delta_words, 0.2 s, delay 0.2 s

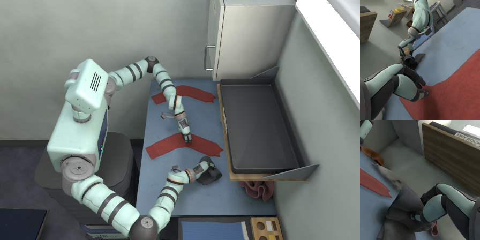R 121 1014 541, 60 74 30, 66 -68 33, 7, tips 12 22 105, 18 42 105, 2 42 108. L 4 1031 713, 7 99 -12, -49 14 86, 9, tips 13 -29 104, 18 -50 105, 3 -50 105. Base. Camera 1072, -2 77 63, 100 2 0

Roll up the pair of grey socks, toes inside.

R left 15 down 7 near 8 tipaway 1 tipright 2 close 7t506541480i496474485m503484489 L right 0 open 1t500500500i500500500 B500500500
